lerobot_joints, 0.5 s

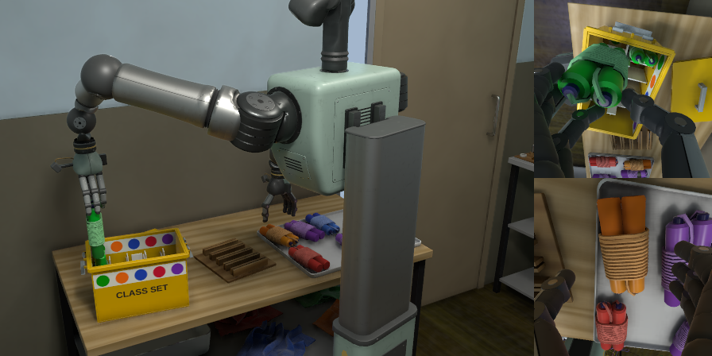R joints 85 34 -127 75 -48 7 -135, 564 -281 109, -1 5 -100, 1 -100 -5, 102, tips 0 -61 145, 23 59 147, 0 59 147, -23 59 147. L joints 115 43 -134 78 -70 24 -72, 588 411 346, -5 1 -100, 97 -23 -5, 57, tips 0 6 143, 23 -65 147, 0 -69 146, -23 -27 147. Torso joints 930. Base. Camera -862 1020 963, 71 -62 -35, -66 -75 -1
{"right_j1.pos": 84.6, "right_j2.pos": 33.7, "right_j3.pos": -126.9, "right_j4.pos": 75.2, "right_j5.pos": -48.4, "right_j6.pos": 7.2, "right_j7.pos": -135.4, "right_grip.pos": 81, "right_thumb_x.pos": 0.0, "right_thumb_y.pos": -60.6, "right_thumb_z.pos": 145.0, "right_index_x.pos": 23.0, "right_index_y.pos": 58.6, "right_index_z.pos": 146.7, "right_middle_x.pos": 0.0, "right_middle_y.pos": 58.9, "right_middle_z.pos": 146.9, "right_ring_x.pos": -23.0, "right_ring_y.pos": 58.5, "right_ring_z.pos": 146.8, "left_j1.pos": 115.1, "left_j2.pos": 43.2, "left_j3.pos": -134.3, "left_j4.pos": 77.7, "left_j5.pos": -70.3, "left_j6.pos": 23.8, "left_j7.pos": -72.2, "left_grip.pos": 45, "left_thumb_x.pos": 0.0, "left_thumb_y.pos": 6.0, "left_thumb_z.pos": 143.1, "left_index_x.pos": 23.0, "left_index_y.pos": -65.2, "left_index_z.pos": 146.7, "left_middle_x.pos": 0.0, "left_middle_y.pos": -68.8, "left_middle_z.pos": 146.1, "left_ring_x.pos": -23.0, "left_ring_y.pos": -26.5, "left_ring_z.pos": 146.8, "t1.pos": 929.9, "forward.pos": 0.0, "left.pos": 0.0, "turn_left.pos": 0.0}

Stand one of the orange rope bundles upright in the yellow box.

{"right_j1.pos": 80.3, "right_j2.pos": 31.7, "right_j3.pos": -127.3, "right_j4.pos": 71.6, "right_j5.pos": -45.4, "right_j6.pos": 6.5, "right_j7.pos": -135.9, "right_grip.pos": 70, "right_thumb_x.pos": 0.0, "right_thumb_y.pos": -53.6, "right_thumb_z.pos": 145.0, "right_index_x.pos": 23.0, "right_index_y.pos": 50.1, "right_index_z.pos": 146.7, "right_middle_x.pos": 0.0, "right_middle_y.pos": 51.4, "right_middle_z.pos": 146.9, "right_ring_x.pos": -23.0, "right_ring_y.pos": 50.1, "right_ring_z.pos": 146.7, "left_j1.pos": 107.5, "left_j2.pos": 43.6, "left_j3.pos": -130.7, "left_j4.pos": 75.6, "left_j5.pos": -68.9, "left_j6.pos": 20.0, "left_j7.pos": -71.8, "left_grip.pos": 33, "left_thumb_x.pos": 0.0, "left_thumb_y.pos": 0.0, "left_thumb_z.pos": 140.4, "left_index_x.pos": 23.0, "left_index_y.pos": -61.4, "left_index_z.pos": 147.7, "left_middle_x.pos": 0.0, "left_middle_y.pos": -60.4, "left_middle_z.pos": 148.0, "left_ring_x.pos": -23.0, "left_ring_y.pos": -26.3, "left_ring_z.pos": 146.7, "t1.pos": 930.0, "forward.pos": 0.0, "left.pos": -0.1, "turn_left.pos": 0.0}
